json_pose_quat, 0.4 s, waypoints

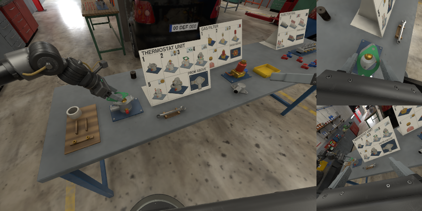R 390 -404 1211, 77 52 -38, 39 -85 -36, 110. L 602 134 1007, 25 -52 -82, -90 -44 0, 66. Base. Head -7 48. Camera 129 -10 1429, 66 -8 -74, -12 -99 0
{"right": {"position": [0.390, -0.404, 1.211], "rotation": [0.266, -0.826, -0.079, -0.490], "gripper": 0.110}, "left": {"position": [0.602, 0.134, 1.007], "rotation": [0.161, 0.808, -0.506, 0.255], "gripper": 0.066}, "base": [0.000, 0.000, 0.000], "head": [-0.123, 0.838]}

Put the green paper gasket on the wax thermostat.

{"left": {"position": [0.612, 0.112, 0.993], "rotation": [0.160, 0.808, -0.506, 0.255], "gripper": 0.064}, "head": [-0.124, 0.835]}
